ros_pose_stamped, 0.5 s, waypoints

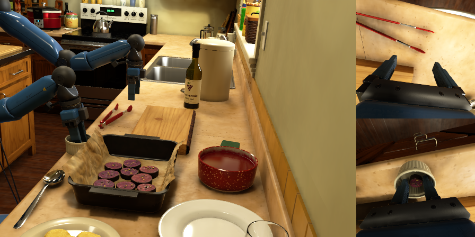R 593 -230 949, 23 0 -97, 0 100 0, 39. L 683 216 1002, 0 0 -100, 0 100 0, 94. Camera 1005 -1408 1478, -7 94 -33, 99 10 7
right_pose: {position: {x: 0.5931, y: -0.2300, z: 0.9486}, orientation: {x: -0.002, y: 0.993, z: 0.000, w: 0.115}}
right_gripper: {position: 0.0390}
left_pose: {position: {x: 0.6830, y: 0.2160, z: 1.0021}, orientation: {x: 0.000, y: -1.000, z: 0.000, w: 0.000}}
left_gripper: {position: 0.0940}

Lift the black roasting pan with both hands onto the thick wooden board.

right_pose: {position: {x: 0.5943, y: -0.2331, z: 0.9967}, orientation: {x: -0.002, y: 0.986, z: -0.001, w: 0.168}}
right_gripper: {position: 0.0540}
left_pose: {position: {x: 0.6878, y: 0.2016, z: 1.0092}, orientation: {x: 0.000, y: -0.999, z: 0.001, w: -0.038}}
left_gripper: {position: 0.0540}
